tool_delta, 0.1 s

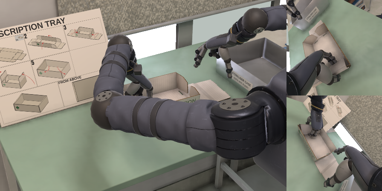R 213 742 1312, -4 100 3, -81 -5 59, 96, tips 15 -12 123, 24 104 125, 6 106 125, -10 41 67, -22 39 60. L -39 844 1247, -29 95 -14, -85 -33 -42, 41, tips 15 -19 125, 24 -75 125, 7 -75 125, -10 -41 63, -22 -40 57. Base. Camera 882, -1 54 84, 100 1 0

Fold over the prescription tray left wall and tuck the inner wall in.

R500500500500500500500t501500500i500502499m500500500r500500500l500500500 L501497501485500500484t501491499i500501500m500503500r500500501l501500501 B500500500
